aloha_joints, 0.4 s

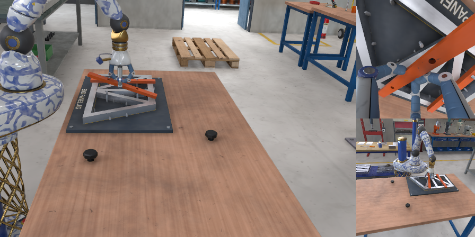R joints 50 23 21 125 -14 34 -60, 374 -189 84, 1 0 -100, 75 66 1, 18, tips 0 -29 133, -2 8 130, -13 7 129. Torso joints 576. Base. Camera -687 -1162 604, 76 49 -42, 56 -82 6
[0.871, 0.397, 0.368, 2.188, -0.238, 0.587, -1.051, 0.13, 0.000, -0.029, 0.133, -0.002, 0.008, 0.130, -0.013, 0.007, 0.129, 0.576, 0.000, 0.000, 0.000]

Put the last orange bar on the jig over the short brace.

[0.844, 0.378, 0.354, 2.221, -0.283, 0.545, -1.035, 0.02, 0.000, -0.008, 0.119, -0.018, -0.010, 0.106, 0.005, -0.003, 0.113, 0.576, 0.000, 0.000, 0.000]
